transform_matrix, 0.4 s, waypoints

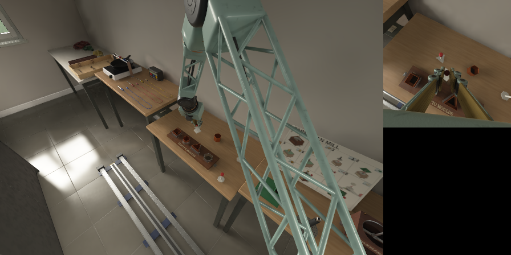R 830 387 155, 43 -9 -90, -17 -99 2, 18. Base. Head 14 45. Camera 59 230 889, 69 18 -70, 25 -97 0
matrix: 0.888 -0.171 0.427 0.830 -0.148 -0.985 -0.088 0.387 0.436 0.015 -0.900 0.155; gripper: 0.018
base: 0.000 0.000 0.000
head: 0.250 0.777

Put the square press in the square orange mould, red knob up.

matrix: 0.897 0.063 0.438 0.815 0.057 -0.998 0.027 0.537 0.438 0.001 -0.899 0.138; gripper: 0.011
